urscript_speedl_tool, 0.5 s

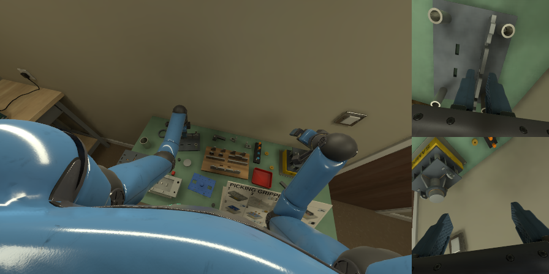R 405 518 307, 26 79 56, -77 -18 61, 94. L -142 828 541, 0 100 1, -2 -1 100, 21. Base. Camera 902, 0 85 53, 100 0 0

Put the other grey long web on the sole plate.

speedl(in_tool([0.000, 0.000, 0.000, 0.00, 0.00, 0.00]), a=5) # right
rq_move(0) # right
speedl(in_tool([-0.128, -0.119, -0.050, 0.07, 0.02, 0.06]), a=5) # left
rq_move(198) # left
set_base([0.000, 0.000, 0.000])
